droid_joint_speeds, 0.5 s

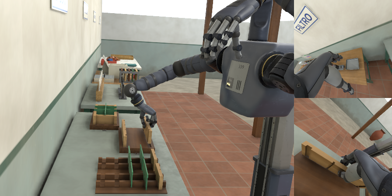R joints 29 75 -52 88 89 -103 -161, 309 -504 933, 0 0 -100, -99 17 0, 11, tips 15 32 124, 24 58 126, 6 58 125, -9 40 62, -19 36 57. L joints 127 76 -77 120 90 -110 57, 396 359 1392, 0 0 -100, -95 -31 0, 96, tips 15 12 123, 21 -106 124, 4 -106 125, -13 -107 122, -28 -104 102. Torso joints 832. Camera 773 1024 1436, -28 -94 -21, -96 27 6

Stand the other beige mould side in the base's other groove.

[0.00, -0.07, -0.03, -0.02, -0.08, -0.03, 0.06, 1.00, 0.000, 0.000, 0.000, 0.000, 0.000, 0.000, 0.000, 0.000, 0.000, 0.000, 0.000, 0.000, 0.000, 0.000, 0.000, 0.00, 0.00, 0.00, 0.00, 0.00, 0.00, 0.00, 0.00, 0.000, 0.000, 0.000, 0.000, 0.000, 0.000, 0.000, 0.000, 0.000, 0.000, 0.000, 0.000, 0.000, 0.000, 0.000, 0.000]
